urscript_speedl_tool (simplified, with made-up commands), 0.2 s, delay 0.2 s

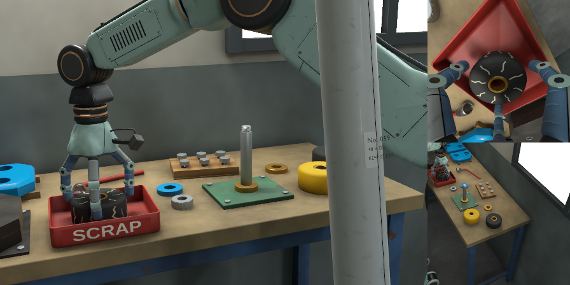R -225 328 855, 0 100 -1, -76 0 -65, 115, tips 0 -65 146, 57 33 147, -57 33 147. Base. Camera 377, -1 25 97, 100 2 0

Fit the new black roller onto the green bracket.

speedl(in_tool([0.009, -0.027, -0.175, -0.16, -0.35, 0.09]), a=5)
rq_move(73)
set_thumb([0.000, 0.036, 0.005])
set_index([-0.043, -0.023, 0.005])
set_middle([0.045, -0.026, 0.005])
set_base([0.000, 0.000, 0.00])
